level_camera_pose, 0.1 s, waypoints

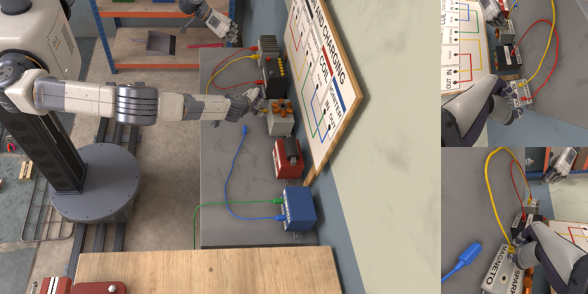R 183 891 796, 73 68 9, -11 -1 99, 3, tips 13 32 125, 17 55 126, 7 45 63, -10 43 56, -22 42 51. L 79 839 1148, 63 67 40, -54 0 84, 14, tips 16 -27 124, 15 -67 126, 6 -44 74, -10 -40 66, -21 -39 60. Base. Camera 1741, 3 82 58, 100 -4 0
R546723449573568509489499599003t500500500i500500500m500500500r500500500l500500500 L520710537563567540446500584014t500500500i500500500m500500500r500500500l500500500 B500500500

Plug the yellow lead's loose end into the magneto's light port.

R548723449573568508490500599000t504531487i505471485l501499501 L520710537563567539447501585014
